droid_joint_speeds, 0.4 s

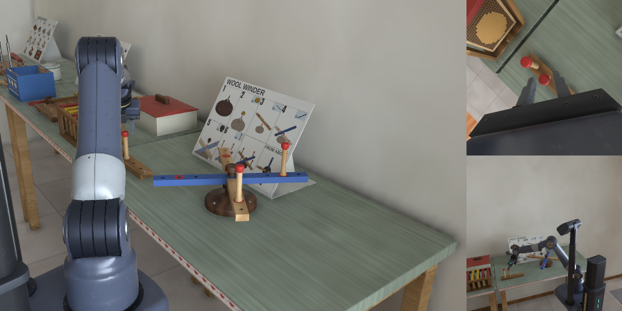R joints -49 44 60 -1 51 2, 482 489 117, 28 31 -91, 74 -67 0, 38. Torso joints 391. Base. Camera -358 -704 625, 70 60 -38, 66 -75 3

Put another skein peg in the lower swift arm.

[0.00, 0.02, 0.00, 0.00, -0.03, 0.00, 0.67, 0.000, 0.000, 0.000, 0.000]
